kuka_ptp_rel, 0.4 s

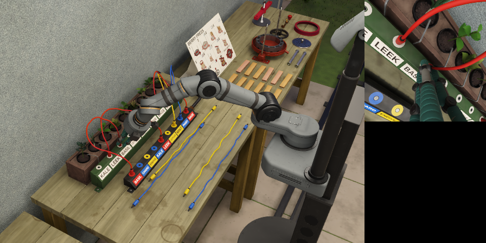R joints -6 -31 54 67 -41 43 -44, 735 308 102, 50 1 -87, 87 1 50, 17. Torso joints 754. Base. Camera -121 1398 1417, 35 -67 -66, -87 -49 3

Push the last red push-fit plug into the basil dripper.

PTP_REL {A1 0.07, A2 -0.20, A3 -0.74, A4 0.44, A5 -0.35, A6 0.14, A7 0.26}
GRIP(27.7)
SET_torso({t1 0.8})
